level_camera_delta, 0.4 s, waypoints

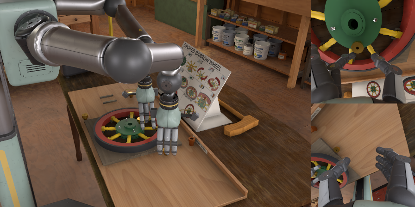R 39 662 892, 0 100 0, -10 0 -99, 64, tips 0 -42 145, 23 40 146, 0 40 146, -23 40 147. L -47 749 1206, -1 100 1, -14 -1 99, 38, tips 0 30 146, 23 -102 129, 0 -26 147, -23 -100 131. Base. Camera 1587, 0 49 87, 100 0 0

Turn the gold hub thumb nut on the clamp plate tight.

R497498500500500500499t500499500i500500500m500500500r500500500 L461499465500501500498t500498499i500501500m500501499r500497497 B500500500
